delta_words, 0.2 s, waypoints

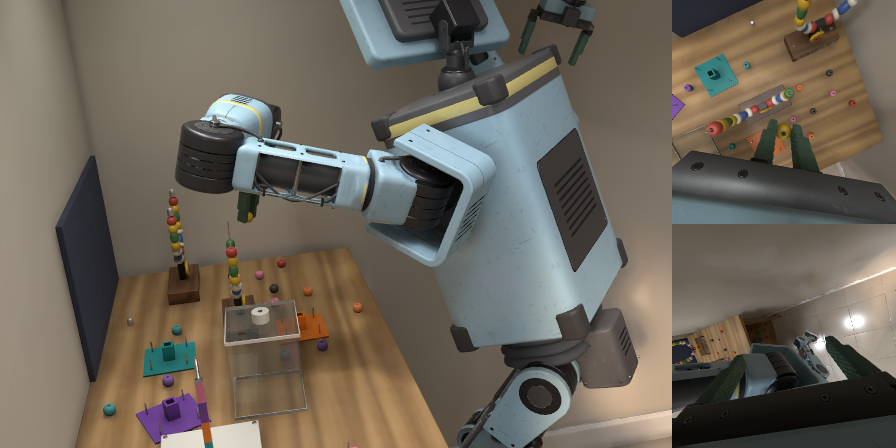R 452 282 1638, -29 94 19, 96 28 8, 110. L -217 527 1401, -23 97 11, 46 0 89, 20. Base. Camera 765, -2 37 93, 100 6 0

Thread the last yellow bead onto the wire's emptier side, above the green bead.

R right 0 L left 32 up 13 away 21 tipaway 0 close 20 B500500500
